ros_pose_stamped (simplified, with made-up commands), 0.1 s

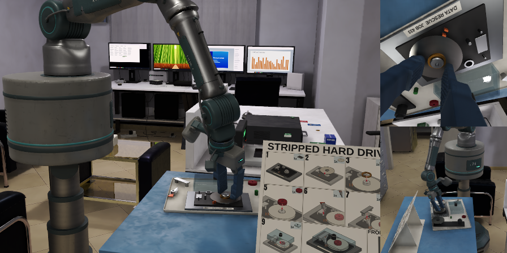R 415 -440 43, 19 29 -94, -47 87 17, 32. Base. Camera -5 -1391 450, 31 92 -22, 95 -32 1
pose: {position: {x: 0.4152, y: -0.4397, z: 0.0430}, orientation: {x: -0.227, y: 0.958, z: 0.120, w: 0.129}}
gripper: {position: 0.0316}
base: {forward: 0.0000, left: 0.0000, turn_left: 0.000}

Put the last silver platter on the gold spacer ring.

pose: {position: {x: 0.4156, y: -0.4390, z: 0.0496}, orientation: {x: -0.227, y: 0.958, z: 0.120, w: 0.129}}
gripper: {position: 0.0336}
